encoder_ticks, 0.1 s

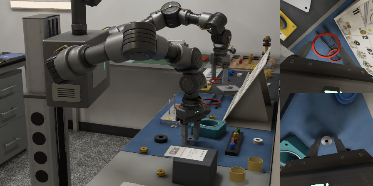R joints 115 31 -126 101 -65 18 17, 539 -271 21, -1 0 -100, -65 -76 0, 48. L joints 116 21 -129 63 -76 35 -22, 644 315 101, 0 0 -100, 50 -87 0, 90. Torso joints 577. Base. Camera 591 -1594 566, -17 95 -28, 98 17 0
3362,2398,619,3197,1312,2248,2247,48,3370,2288,583,2765,1189,2441,1798,90,577,0,0,2048

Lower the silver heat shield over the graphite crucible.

3358,2397,618,3195,1314,2246,2246,30,3370,2287,583,2765,1189,2441,1797,86,577,0,0,2048
